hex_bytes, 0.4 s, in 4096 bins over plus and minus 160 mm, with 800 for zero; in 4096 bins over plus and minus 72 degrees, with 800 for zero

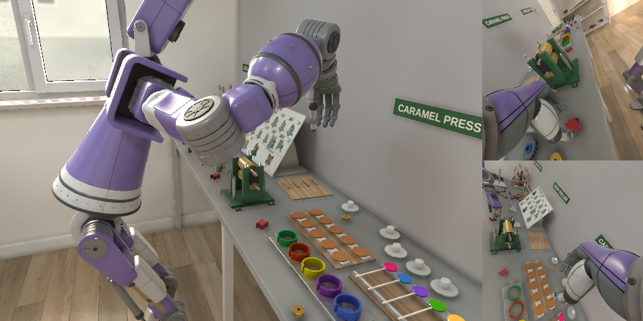R 188 203 808, 0 100 0, 48 0 88, 38, tips 15 20 124, 21 73 125, 4 73 126, -13 74 122. L -108 534 1365, 0 100 0, -71 0 70, 40, tips 15 -20 124, 24 -74 125, 6 -74 125, -10 -40 66. Base. Camera 592, 0 35 94, 100 -1 0

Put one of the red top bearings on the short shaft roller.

8008008008008008009A08008008008008008008008008008008008007F680490380E7FB80C95D800800800800800800800800800800800800800800800
